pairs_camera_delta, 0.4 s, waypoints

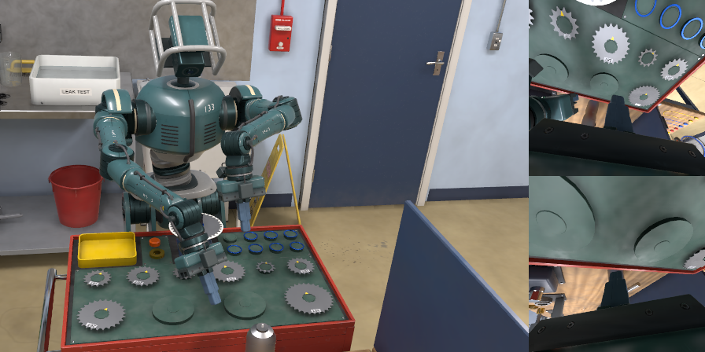R -116 286 1397, 34 94 -1, 72 -25 65, 0. L -47 126 1503, 10 98 14, 93 -15 34, 0. Base. Camera 1898, 9 -90 -43

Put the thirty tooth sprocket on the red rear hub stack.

R: position x=+0 y=+0 z=+0 grip=+1 | L: position x=+37 y=+52 z=-21 rotation rx=-5.3 ry=-14.3 rz=-7.6 grip=+1 | base forward=+0 left=+0 turn_left=+0.0
